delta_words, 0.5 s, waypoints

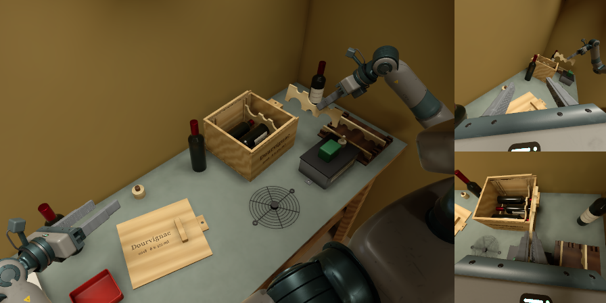R 321 751 912, -52 82 23, 69 24 69, 8. L -335 706 469, 43 30 85, 86 -43 -28, 86. Base. Camera 989, -1 73 68, 100 2 0

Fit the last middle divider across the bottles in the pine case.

R left 198 up 19 near 47 tipaway 5 cw 2 tipright 6 close 8 L left 156 down 131 near 46 tipnear 10 ccw 20 tipleft 19 B500500500
